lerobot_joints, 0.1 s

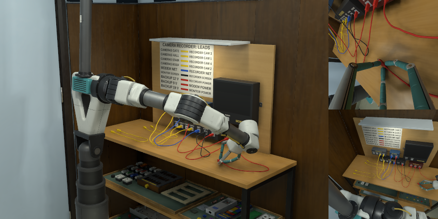R joints 76 87 -104 81 -33 61 -108, 480 -431 14, 22 67 -71, -22 -67 -71, 13, tips 0 -14 199, 11 6 199, -11 6 199. Torso joints 303. Base. Camera -1025 -1635 717, 66 71 -23, 73 -68 -1
{"j1.pos": 76.0, "j2.pos": 87.4, "j3.pos": -104.3, "j4.pos": 81.0, "j5.pos": -32.9, "j6.pos": 60.6, "j7.pos": -107.8, "grip.pos": 8, "thumb_x.pos": 0.0, "thumb_y.pos": -13.9, "thumb_z.pos": 199.3, "index_x.pos": 11.2, "index_y.pos": 5.9, "index_z.pos": 199.1, "middle_x.pos": -11.2, "middle_y.pos": 5.8, "middle_z.pos": 199.2, "t1.pos": 303.2, "forward.pos": 0.0, "left.pos": 0.0, "turn_left.pos": 0.0}

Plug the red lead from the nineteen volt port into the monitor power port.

{"j1.pos": 75.7, "j2.pos": 87.2, "j3.pos": -104.5, "j4.pos": 81.1, "j5.pos": -32.7, "j6.pos": 60.1, "j7.pos": -108.0, "grip.pos": 8, "thumb_x.pos": 0.0, "thumb_y.pos": -13.4, "thumb_z.pos": 199.3, "index_x.pos": 11.8, "index_y.pos": 7.0, "index_z.pos": 199.6, "middle_x.pos": -12.2, "middle_y.pos": 7.3, "middle_z.pos": 199.9, "t1.pos": 303.1, "forward.pos": 0.0, "left.pos": 0.0, "turn_left.pos": 0.0}
